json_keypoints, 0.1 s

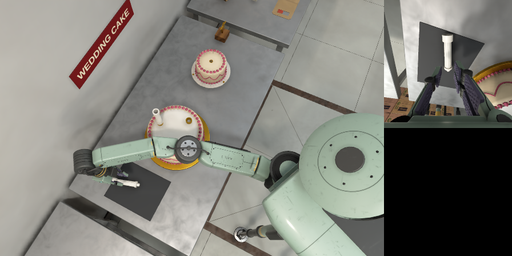R 643 482 902, -20 -17 -97, 65 -76 0, 28. Base. Camera 235 361 2097, 31 -20 -93, -63 -78 -4
{"arm": {"points": [667.4, 502.2, 1017.3, 627.5, 500.4, 901.6, 658.8, 463.9, 901.4]}, "base": [0.0, 0.0, 0.000]}

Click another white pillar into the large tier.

{"arm": {"points": [667.4, 507.1, 1016.9, 624.2, 509.6, 900.8, 665.5, 463.1, 901.1]}}
